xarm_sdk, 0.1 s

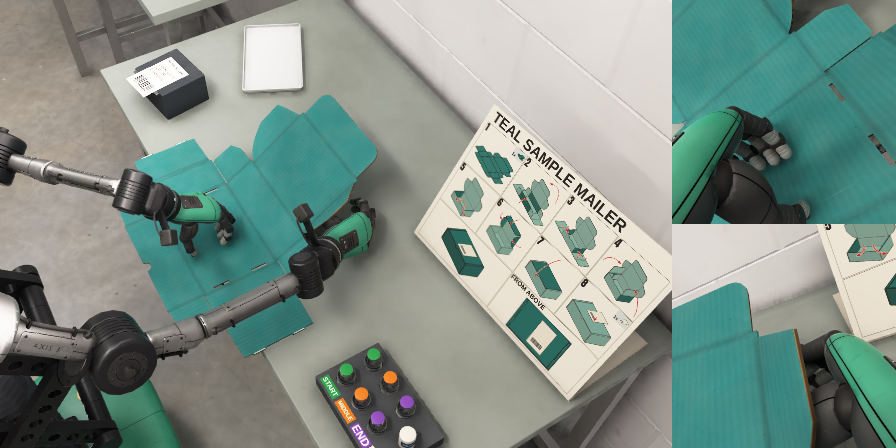R 686 -106 874, 27 84 -47, 96 -28 7, 31, tips 14 24 124, 21 70 125, 4 70 126, -12 71 122, -27 73 109. L 438 -24 837, -2 -2 -100, -100 0 2, 44, tips 16 -16 124, 21 -74 124, 4 -76 124, -13 -78 121, -27 -80 109. Base. Camera 244 -849 1947, 30 53 -79, 86 -51 -1
right.set_servo_cartesian([686.5, -105.9, 873.6, 172.1, -61.6, 80.8])
right.set_gripper_position(277)
right.move_thumb(14.0, 24.0, 124.3)
right.move_index(21.2, 70.1, 125.1)
right.move_middle(4.1, 70.5, 125.5)
right.move_ring(-12.1, 70.9, 121.9)
right.move_little(-27.4, 72.7, 109.2)
left.set_servo_cartesian([437.6, -24.4, 837.0, 178.7, -0.9, -89.9])
left.set_gripper_position(389)
left.move_thumb(15.6, -16.2, 124.4)
left.move_index(20.6, -74.4, 124.4)
left.move_middle(4.4, -75.9, 124.2)
left.move_ring(-12.8, -78.5, 121.3)
left.move_little(-27.2, -80.3, 109.4)
base.move(0.0, 0.0, 0.0)

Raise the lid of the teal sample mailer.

right.set_servo_cartesian([684.3, -105.8, 879.3, 172.5, -61.4, 80.4])
right.set_gripper_position(283)
right.move_thumb(15.2, 23.1, 124.0)
right.move_index(21.3, 70.3, 125.1)
right.move_middle(4.1, 70.6, 125.2)
right.move_ring(-12.1, 70.8, 121.9)
right.move_little(-27.5, 72.8, 109.2)
left.set_servo_cartesian([432.9, -21.0, 817.9, 175.8, 0.0, -89.9])
left.set_gripper_position(441)
left.move_thumb(15.4, -16.1, 124.4)
left.move_index(21.6, -82.1, 126.4)
left.move_middle(4.3, -80.0, 126.1)
left.move_ring(-12.8, -78.3, 121.3)
left.move_little(-27.1, -80.3, 109.4)
base.move(0.1, -0.1, 0.0)
